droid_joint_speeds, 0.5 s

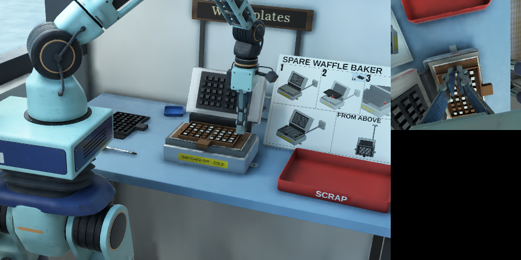R joints 54 48 19 91 -20 44 66, 441 -358 117, 0 0 -100, -100 4 0, 8. Torso joints 431. Base. Camera -1012 -571 713, 90 22 -39, 25 -97 4

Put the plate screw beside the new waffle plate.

[-0.22, -0.28, 0.20, 0.46, -0.13, -0.12, -0.12, 1.00, 0.000, 0.000, 0.000, 0.000]
